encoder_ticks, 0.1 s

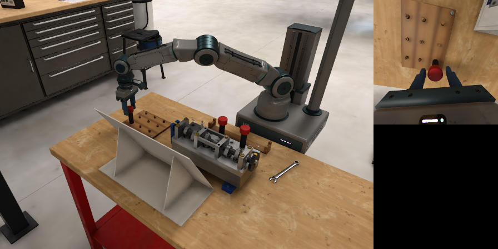R joints 36 58 -28 55 25 72 14, 516 -500 89, 0 0 -100, 96 29 0, 50. Torso joints 503. Base. Camera 1190 402 783, -63 -52 -58, -64 77 0
2453,2706,1732,2673,2327,2867,2207,50,503,0,0,2048

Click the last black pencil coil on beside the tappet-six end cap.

2454,2707,1733,2672,2327,2867,2207,10,503,0,0,2048
